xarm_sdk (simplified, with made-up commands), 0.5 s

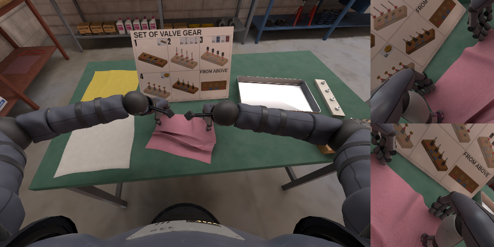R 492 -92 15, 1 0 -100, 100 6 1, 44, tips 15 17 124, 21 76 125, 4 76 125, -12 77 122, -27 79 109. L 520 99 15, 1 0 -100, -94 34 -1, 44, tips 15 -17 124, 21 -76 125, 4 -76 125, -12 -77 122, -28 -79 109. Base. Head 0 55. Camera 120 0 540, 57 0 -82, 0 -100 0
right.set_servo_cartesian([492.3, -92.1, 15.0, 179.6, -0.1, 93.5])
right.set_gripper_position(390)
right.move_thumb(15.2, 17.2, 124.2)
right.move_index(21.2, 76.2, 125.4)
right.move_middle(4.3, 76.2, 125.0)
right.move_ring(-12.4, 77.0, 122.0)
right.move_little(-27.4, 78.8, 109.2)
left.set_servo_cartesian([519.7, 98.8, 15.2, -179.7, 0.2, -110.1])
left.set_gripper_position(393)
left.move_thumb(15.0, -16.6, 124.4)
left.move_index(21.0, -76.0, 125.2)
left.move_middle(4.0, -76.0, 125.3)
left.move_ring(-12.3, -76.7, 121.5)
left.move_little(-27.8, -78.6, 109.5)
base.move(0.0, 0.0, 0.0)
head.move(0.1, 55.0)

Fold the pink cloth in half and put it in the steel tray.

right.set_servo_cartesian([491.9, -91.8, 10.6, 180.0, -0.1, 93.7])
right.set_gripper_position(190)
right.move_thumb(15.5, 31.9, 123.2)
right.move_index(20.9, 62.9, 124.9)
right.move_middle(4.3, 65.0, 125.2)
right.move_ring(-12.4, 61.7, 121.6)
right.move_little(-27.6, 63.9, 109.2)
left.set_servo_cartesian([519.7, 99.1, 10.6, -180.0, 0.1, -110.1])
left.set_gripper_position(121)
left.move_thumb(15.1, -28.4, 124.0)
left.move_index(21.0, -62.9, 125.5)
left.move_middle(3.9, -70.5, 125.0)
left.move_ring(-12.4, -61.4, 121.6)
left.move_little(-27.0, -64.1, 109.5)
head.move(0.2, 55.0)
